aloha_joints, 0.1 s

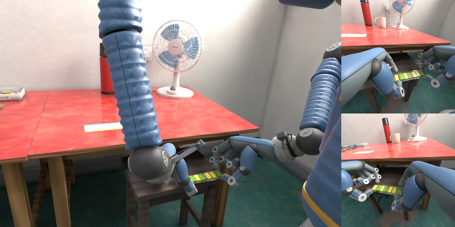R joints 73 3 47 112 -6 73 -14, 422 205 446, 7 63 -77, 100 -2 7, 19, tips 30 43 176, 31 107 178, 11 70 109, -18 67 98. L joints 99 35 -11 119 -63 67 27, 424 329 445, 5 -59 -81, -100 1 -7, 19, tips 29 -43 177, 31 -107 179, 11 -71 110, -19 -66 97. Torso joints 25. Camera -158 645 926, 87 -36 -35, -36 -93 6
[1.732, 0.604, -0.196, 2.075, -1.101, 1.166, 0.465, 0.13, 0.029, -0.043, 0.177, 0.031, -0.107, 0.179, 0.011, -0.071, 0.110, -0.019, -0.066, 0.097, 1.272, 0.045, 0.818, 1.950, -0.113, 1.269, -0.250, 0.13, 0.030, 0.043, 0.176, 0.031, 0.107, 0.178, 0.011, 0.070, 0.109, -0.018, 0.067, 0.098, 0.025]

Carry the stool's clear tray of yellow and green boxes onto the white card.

[1.776, 0.627, -0.257, 2.127, -1.141, 1.190, 0.453, 0.03, 0.030, -0.047, 0.175, 0.031, -0.104, 0.178, 0.011, -0.071, 0.110, -0.019, -0.067, 0.097, 1.277, 0.018, 0.837, 1.996, -0.081, 1.331, -0.267, 0.11, 0.030, 0.046, 0.175, 0.031, 0.105, 0.178, 0.010, 0.070, 0.109, -0.018, 0.066, 0.097, 0.025]
